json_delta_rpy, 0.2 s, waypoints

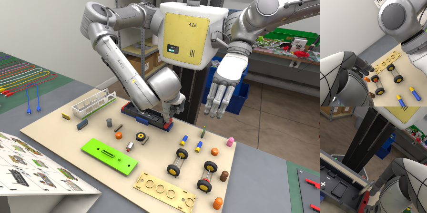R 449 107 72, 0 0 -100, -100 3 0, 13, tips 15 26 134, 17 63 136, 7 47 80, -11 43 71. L 472 257 216, 0 0 -100, -100 0 0, 104, tips 9 10 133, 25 -112 135, 6 -113 135, -11 -113 131. Base. Camera 943 293 505, -73 -35 -59, -47 88 6

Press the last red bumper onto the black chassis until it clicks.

{"right": {"position": {"x": 0.0, "y": 0.0, "z": -6.0}, "grip": 0.06, "thumb": {"thumb_x": 1.0, "thumb_y": 4.0, "thumb_z": 0.0}, "index": {"index_x": 1.0, "index_y": -6.0, "index_z": 0.0}, "middle": {"middle_x": 0.0, "middle_y": 0.1, "middle_z": -0.6}, "ring": {"ring_x": 0.0, "ring_y": 0.0, "ring_z": -0.8}}, "left": {"position": {"x": -0.2, "y": -0.6, "z": 0.0}, "rotation": {"roll": -0.3, "pitch": 0.1, "yaw": 0.2}, "middle": {"middle_x": 0.0, "middle_y": 0.1, "middle_z": 0.0}}, "base": {"forward": 0.1, "left": -0.3, "turn_left": 0.0}}
